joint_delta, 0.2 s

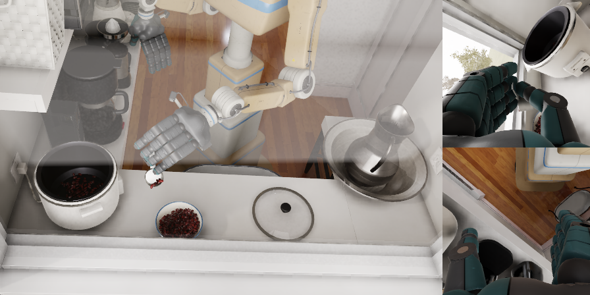R joints -9 -4 124 -5 -115 -95, 305 -241 43, 0 0 -100, 0 100 0, 156, tips 0 -96 181, 43 93 184, 14 93 184, -14 93 184, -43 93 184. L joints 16 25 94 25 -34 29, 728 341 255, 96 -10 -27, -29 -44 -85, 0, tips 0 11 177, 43 -8 183, 14 -8 183, -14 -8 183, -43 -8 183. Torso joints 734. Camera 1168 918 1166, -51 -40 -76, -72 69 12

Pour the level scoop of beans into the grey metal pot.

L509507492484469572500t500483492i500509496m500510496r500510496l500509496
